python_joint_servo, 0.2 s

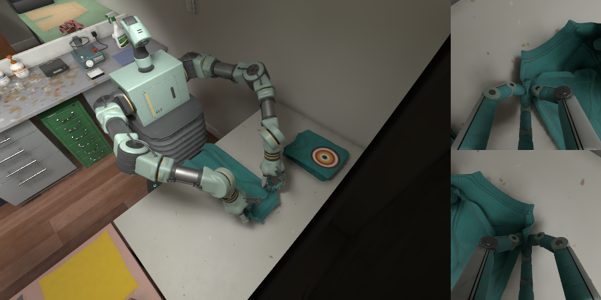R joints 103 14 -121 60 -82 62 -69, 690 -76 46, 27 22 -94, 7 -98 -21, 1, tips 0 -10 143, 6 5 141, -6 5 141. L joints 103 15 -119 63 -85 63 -67, 686 82 46, 27 -20 -94, -5 -98 20, 2, tips 0 10 143, 7 -5 142, -7 -5 142. Torso joints 245. Base. Camera 932 -343 901, -48 39 -78, 68 73 -6
right.servo_j([1.802, 0.239, -2.108, 1.056, -1.425, 1.084, -1.207])
right.gripper.move(0.001)
right.move_thumb(0.000, -0.010, 0.143)
right.move_index(0.006, 0.005, 0.141)
right.move_middle(-0.006, 0.005, 0.141)
left.servo_j([1.799, 0.264, -2.080, 1.094, -1.488, 1.103, -1.162])
left.gripper.move(0.002)
left.move_thumb(0.000, 0.010, 0.143)
left.move_index(0.007, -0.005, 0.142)
left.move_middle(-0.007, -0.005, 0.142)
torso.move(0.245)
base.move(0.000, 0.000, 0.000)

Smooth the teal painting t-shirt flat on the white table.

right.servo_j([1.804, 0.238, -2.110, 1.058, -1.432, 1.074, -1.199])
right.gripper.move(0.020)
right.move_thumb(0.000, 0.012, 0.128)
right.move_index(-0.019, -0.010, 0.119)
right.move_middle(0.018, -0.010, 0.120)
left.servo_j([1.800, 0.261, -2.082, 1.090, -1.492, 1.101, -1.161])
left.gripper.move(0.021)
left.move_thumb(0.000, -0.013, 0.128)
left.move_index(-0.019, 0.010, 0.120)
left.move_middle(0.019, 0.011, 0.119)
